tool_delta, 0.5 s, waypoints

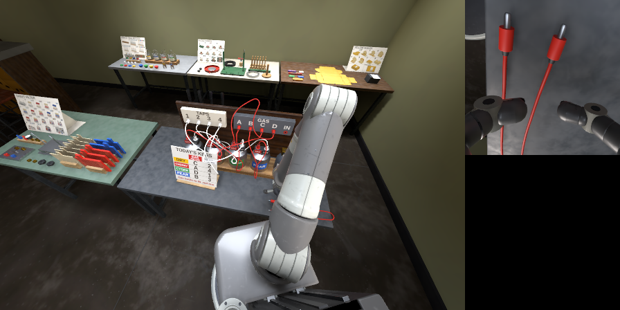R 302 897 389, 24 97 0, 1 0 100, 30, tips 0 -28 158, 30 125 157, 0 26 160, -30 125 157. Base. Camera 1728, 0 77 64, 100 0 0

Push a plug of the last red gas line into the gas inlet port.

R551459496513502554501t500500500i500500500m500500499r500500500 B500500500
